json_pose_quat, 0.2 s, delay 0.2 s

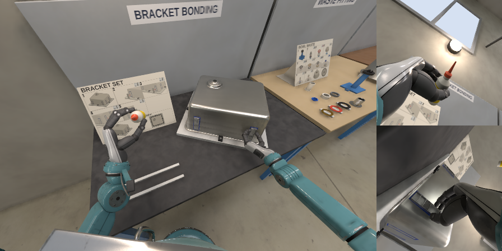R 572 -260 882, 99 -15 -3, 15 99 0, 20, tips 17 29 124, 21 63 125, 5 64 125. L 406 193 1111, 86 -48 18, -26 -72 -65, 30, tips 16 -23 124, 21 -67 125, 4 -68 125. Base. Head 6 48. Camera 136 8 1392, 66 7 -74, 10 -99 0
{"right": {"position": [0.572, -0.260, 0.882], "rotation": [0.694, 0.056, 0.716, -0.052], "gripper": 0.020, "thumb": [0.017, 0.029, 0.124], "index": [0.021, 0.063, 0.125], "middle": [0.005, 0.064, 0.125]}, "left": {"position": [0.406, 0.193, 1.111], "rotation": [0.081, -0.524, 0.368, -0.764], "gripper": 0.030, "thumb": [0.016, -0.023, 0.124], "index": [0.021, -0.067, 0.125], "middle": [0.004, -0.068, 0.125]}, "base": [0.000, 0.000, 0.000], "head": [0.105, 0.839]}

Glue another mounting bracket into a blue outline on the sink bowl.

{"right": {"rotation": [0.694, 0.057, 0.716, -0.051], "gripper": 0.000, "thumb": [0.016, 0.040, 0.121], "index": [0.021, 0.056, 0.123], "middle": [0.005, 0.062, 0.124]}, "left": {"gripper": 0.015, "thumb": [0.015, -0.032, 0.122], "index": [0.022, -0.063, 0.124], "middle": [0.004, -0.064, 0.124]}}
